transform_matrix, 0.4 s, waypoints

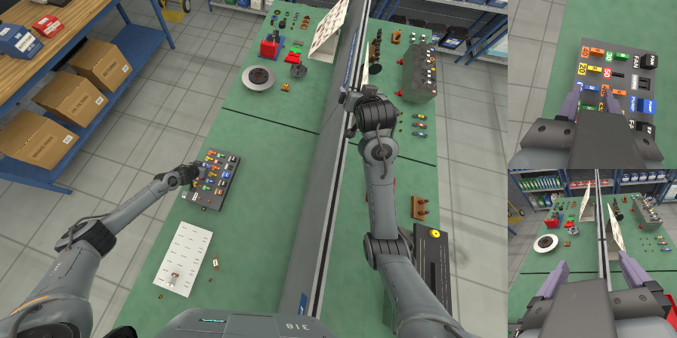R 684 -315 511, 85 -19 -49, -16 -98 9, 94. L 562 282 84, 55 -17 -81, -28 -96 1, 44. Base. Camera 216 3 974, 36 2 -93, 6 -100 0
right matrix: 0.498 -0.161 0.852 0.684 0.001 -0.982 -0.187 -0.315 0.867 0.094 -0.489 0.511; gripper: 0.094
left matrix: 0.785 -0.275 0.555 0.562 -0.218 -0.961 -0.168 0.282 0.579 0.011 -0.815 0.084; gripper: 0.044
base: 0.000 0.000 0.000

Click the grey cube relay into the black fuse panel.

right matrix: 0.498 -0.161 0.852 0.684 0.001 -0.982 -0.187 -0.314 0.867 0.094 -0.489 0.511
left matrix: 0.704 -0.554 0.444 0.530 -0.559 -0.818 -0.135 0.305 0.438 -0.153 -0.886 0.109
